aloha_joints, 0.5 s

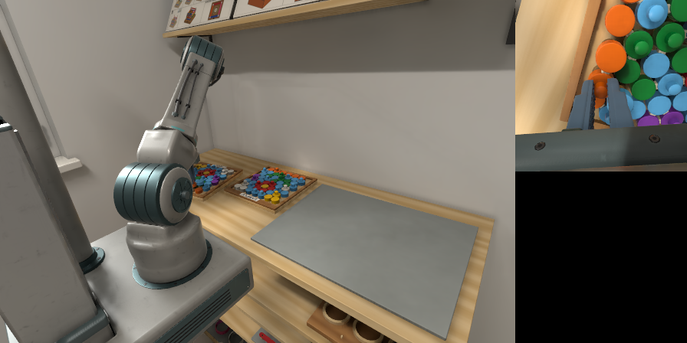R joints -27 51 38 97 -41 46 -41, 381 434 64, -1 1 -100, 82 57 0, 13. Torso joints 541. Base. Camera -123 -471 524, 63 66 -41, 69 -72 -9
[-0.466, 0.890, 0.668, 1.700, -0.712, 0.806, -0.719, 0.11, 0.541, 0.000, 0.000, 0.000]

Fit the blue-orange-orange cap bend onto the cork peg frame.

[-0.486, 0.923, 0.639, 1.700, -0.735, 0.768, -0.697, 0.00, 0.541, 0.000, 0.000, 0.000]
